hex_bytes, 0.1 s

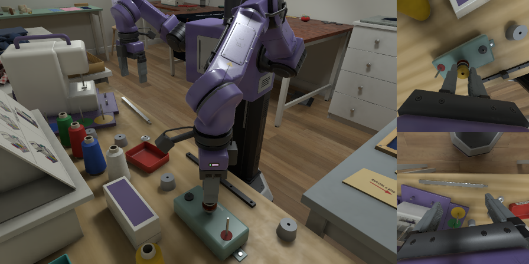R -232 335 914, 0 100 0, 77 0 -64, 94. L 27 390 393, 0 100 0, -3 0 100, 27. Base. Camera 498, 0 53 85, 100 -1 0

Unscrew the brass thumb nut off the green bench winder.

800800800800800800000800800800800800800D7E800800800
